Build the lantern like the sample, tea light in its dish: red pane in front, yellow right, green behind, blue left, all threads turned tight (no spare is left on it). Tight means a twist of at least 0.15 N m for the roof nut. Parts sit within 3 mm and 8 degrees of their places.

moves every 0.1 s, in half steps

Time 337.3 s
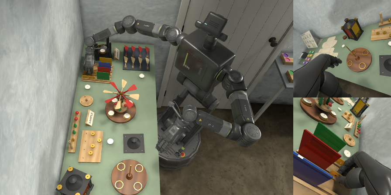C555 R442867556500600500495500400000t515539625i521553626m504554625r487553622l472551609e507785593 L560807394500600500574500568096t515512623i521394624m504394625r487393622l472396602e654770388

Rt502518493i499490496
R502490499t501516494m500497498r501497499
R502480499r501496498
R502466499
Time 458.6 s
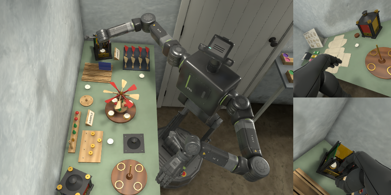C555 R457832583500600502490498599020t515530625i521564626m504564625r487565621l473567609e535769582 L559806352500600500574500567096t515512623i521394624m504394625r487393622l472396602e653770346

R522536393497522499500
R520546405497520499500
R513552433497514499500
R508546462
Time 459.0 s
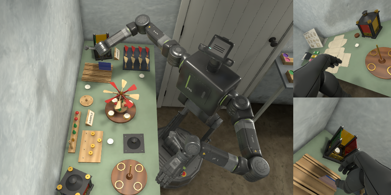C555 R460842566500600501502499600020t515530625i521564626m504564625r487565621l473567609e527769577 L559807352500600500574500567096t515512623i521394624m504394625r487393622l472396602e653770346

R504532487
R503514496499500498500
hold
hold
hold
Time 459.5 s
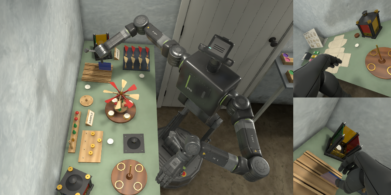C555 R461845566500600500502500600020t515530625i521564626m504564625r487565621l473567609e525769575 L559806352500600500574500567096t515512623i521394624m504394625r487393622l472396602e653770346

R502510499
R502522499
R502526499
R502524499t500505500i500496500m500497500r500498500l500498500
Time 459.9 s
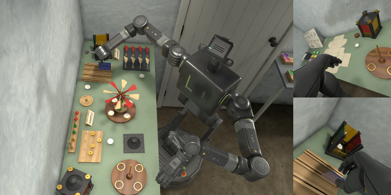C555 R461849565500600500502500600020t515530625i521564626m504564625r487565621l473567609e524769574 L559806352500600500574500567096t515512623i521394624m504394625r487393622l472396602e653770346

R503524501t500507500i500494500m500495500r500495500l500496500
R502520499i501494500m500495500l500496500
R502512499501500502500t500506500i500494500m500495500r500495500l500496500
Rt500506500i500494500m500495500r500495500l500496500
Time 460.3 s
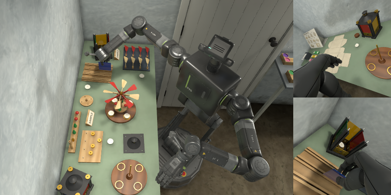C555 R461853566500600500502500600007t515536625i521558626m504559625r487560621l473563609e522769573 L559806352500600500574500567096t515512623i521394624m504394625r487393622l472396602e653770346

R502498499t500505500i500493500m500495500r500495500l500496500
Rt500505500m500495500r500495500l500496500
Rt500503499i500497499m500497500r500495500l500495500
Rt500509497i500495498m500499499r500493500l500491500
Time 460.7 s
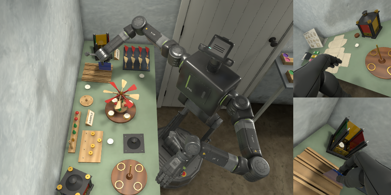C555 R461853566500600500502500600000t515539626i521554627m504554626r487554622l473558609e522769573 L559806352500600500574500567096t515512623i521394624m504394625r487393622l472396602e653770346

Rt501515494i499493497m500499498
Rt502518493i499491496m500498498r500498499
Rr501496498
R501492497
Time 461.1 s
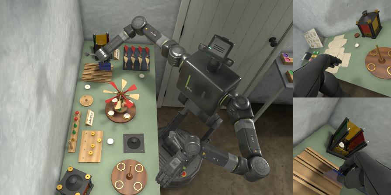C555 R461853566500600500502500600000t515540625i521553626m504554625r487552622l472551609e522769573 L559806352500600500574500567096t515512623i521394624m504394625r487393622l472396602e653770346

R501480497r501496498
R502466499
R502456499e515504513
R502442504e523504515
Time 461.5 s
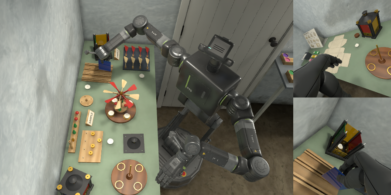C555 R461849566500600500502500600000t516541625i521554626m504554625r487551622l473550609e524769575 L559806352500600500574500567096t515512623i521394624m504394625r487393622l472396602e653770346

R499422507e526506516
R497406521500496500500
R495400538502486499500
R492404560504478498500
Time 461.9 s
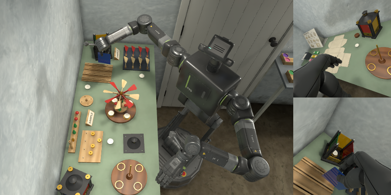C555 R460831570500600500498500600000t516541624i521555626m504554625r487551621l473550609e530770579 L559806352500600500574500567096t515512623i521394624m504394625r487393622l472396602e653770346

R488410575504474498500
R487416585504472498500t500515494i499489496r501498499
R487420587506472499500
R487430582506472499500e530502514
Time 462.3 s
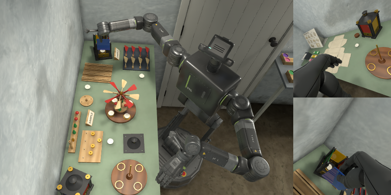C555 R457814586501600503479497598000t516541624i521555626m504554625r488551621l473550609e538770584 L559806352500600500574500567096t515512623i521394624m504394625r487393622l472396602e653770346

R488448575506472499500e526506512
R492478555504478500500
R496510533503488501500
R497524513
